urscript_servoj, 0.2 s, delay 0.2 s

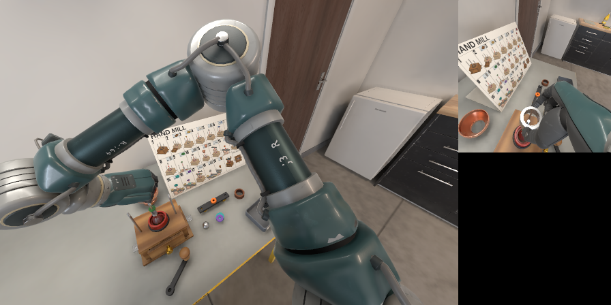R joints 125 7 -114 107 -81 102 7, 479 -2 246, 42 0 -91, -1 -100 -1, 25, tips 15 19 124, 15 73 125, 6 45 63, -10 42 56, -22 42 51. Torso joints 612. Base. Camera 125 -50 586, 66 -44 -61, -56 -83 0
servoj([2.1899, 0.1268, -1.9833, 1.8711, -1.4215, 1.7861, 0.1187])
rq_move(188)
set_thumb([0.015, 0.019, 0.124])
set_index([0.015, 0.073, 0.125])
set_middle([0.006, 0.045, 0.063])
set_ring([-0.010, 0.042, 0.056])
set_little([-0.022, 0.042, 0.051])
set_torso([0.612])
set_base([0.000, 0.000, 0.0000])

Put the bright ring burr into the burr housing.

servoj([2.1604, 0.1080, -2.0027, 1.8584, -1.4304, 1.7821, 0.1314])
rq_move(229)
set_thumb([0.016, 0.033, 0.121])
set_index([0.016, 0.058, 0.122])
set_ring([-0.011, 0.042, 0.056])
set_base([0.000, 0.000, 0.0003])
